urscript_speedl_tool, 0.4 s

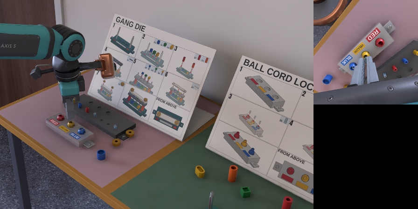R -225 772 1137, 0 100 0, -29 0 96, 6. Camera 837, 2 54 84, 100 -3 0

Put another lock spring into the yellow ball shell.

speedl(in_tool([-0.001, -0.002, 0.040, 0.00, 0.00, 0.00]), a=5)
rq_move(240)
